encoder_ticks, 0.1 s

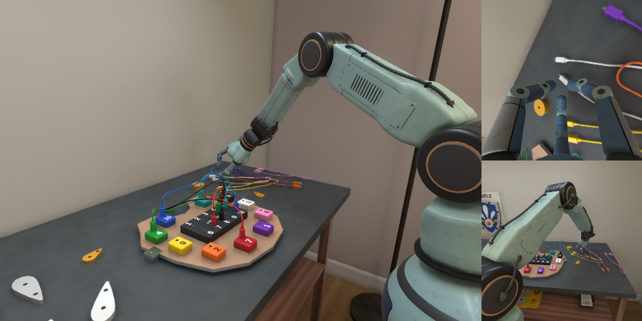R joints 27 46 79 75 27 83, 665 -257 810, 66 8 -75, -74 -9 -67, 22, tips 0 -19 147, 17 9 147, -16 9 147. Torso joints 189. Base. Camera 34 569 1143, 53 -80 -27, -83 -56 3
2359,2574,2946,2899,2350,2996,22,0,-19,147,17,9,147,-16,9,147,189,0,0,2048

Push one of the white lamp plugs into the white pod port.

2355,2584,2937,2904,2345,2993,22,0,-19,147,17,9,147,-16,9,147,189,0,0,2048
